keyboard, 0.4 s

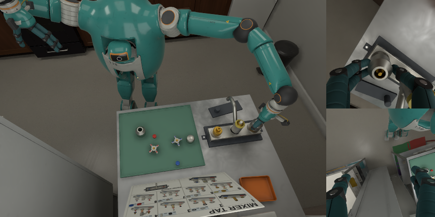R -484 489 572, 0 100 0, 99 0 -13, 126, tips 0 -75 146, 12 74 147, -12 74 147. L 428 785 372, 0 100 1, -76 0 -66, 42, tips 0 30 145, 12 -29 146, -12 -29 146. Base. Camera 877, -1 86 50, 100 1 0

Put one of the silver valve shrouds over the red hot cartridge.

L> f9 x15
